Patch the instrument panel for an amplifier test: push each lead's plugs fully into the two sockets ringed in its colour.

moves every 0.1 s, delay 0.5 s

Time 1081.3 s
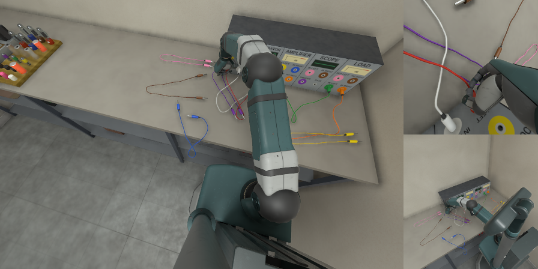C566 R539668421557578525418557511000t519537606i519553607m507543568e543578326

R503500510
hold
hold
R501499506t498510495i501490494m500500501
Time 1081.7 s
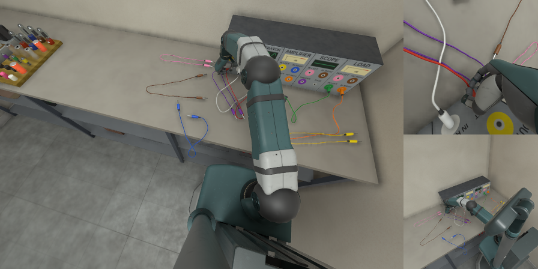C566 R540668424558578525418557511000t521537605i520553607m507543564e543581328

R500499503500500500500t498502499i500499498m500499505
R500500501t497494502i499509500m500500506
R500500500500500500500t497490501i498513500m500498508
R499500499t497489502i498513501m500500507
R498498497500499500500t496490502i498507501
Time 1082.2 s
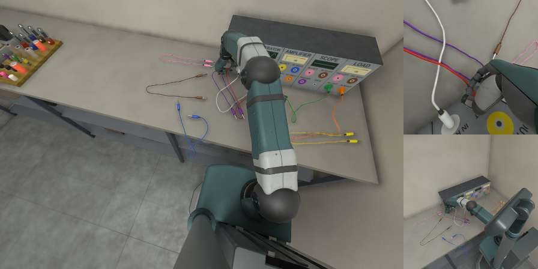C566 R540668424558578525418557512000t521537605i520553607m507544563e543581329

R494493494t499497500i499502500
R491489493500499500500t500501500
R493491495500499500500i500499500
hold
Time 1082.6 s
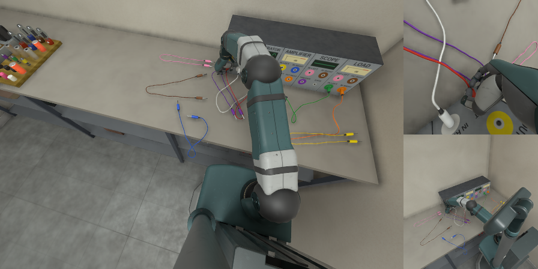C566 R540668423557578526418557511003t520534606i519560607m507544569e543580327

hold
hold
R497497498500499500500
R495493494
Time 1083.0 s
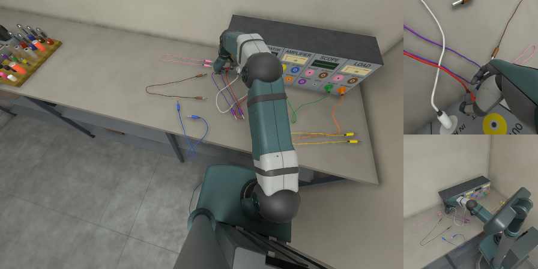C566 R537666421557578527418557511014t517526607i518567608m507544574e542577325

R494492487500499500500
R494494482500499500500
R496496487500499500500
hold
